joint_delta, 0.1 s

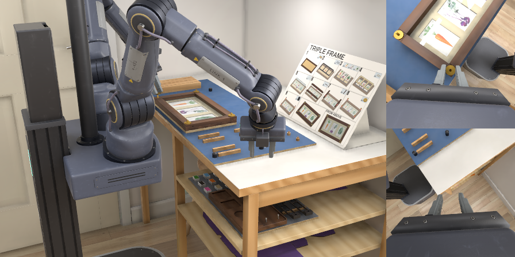R joints 80 16 36 101 4 60 -110, 346 -442 123, 24 41 -88, 87 -50 0, 39. L joints 71 14 26 116 10 46 -114, 328 380 73, 24 -41 -88, -87 -50 0, 23. Torso joints 474. Camera -257 -1450 653, 35 86 -37, 92 -38 -3

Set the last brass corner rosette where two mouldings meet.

L499505499503499493499477
